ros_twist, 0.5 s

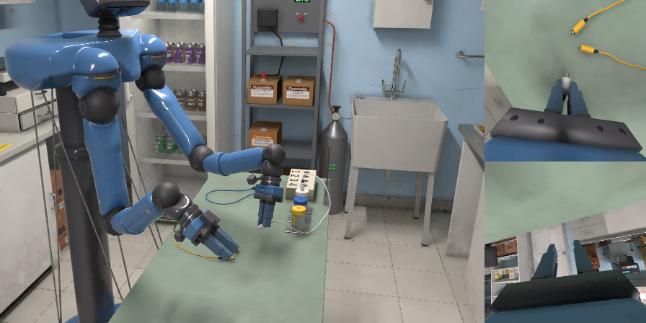R 520 -439 159, 81 -17 -57, 21 98 0, 34. L 567 -115 86, -7 -40 -91, -68 69 -25, 15. Base. Camera 751 -1561 815, -17 93 -34, 98 18 1

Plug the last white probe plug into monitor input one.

right_twist: {linear: {x: 0.000, y: 0.000, z: 0.000}, angular: {x: 0.00, y: 0.00, z: 0.00}}
right_gripper: {position: 0.034}
left_twist: {linear: {x: 0.011, y: 0.055, z: 0.130}, angular: {x: -0.37, y: -1.08, z: -0.15}}
left_gripper: {position: 0.000}
cmd_vel: {linear: {x: 0.000, y: 0.000}, angular: {z: 0.000}}
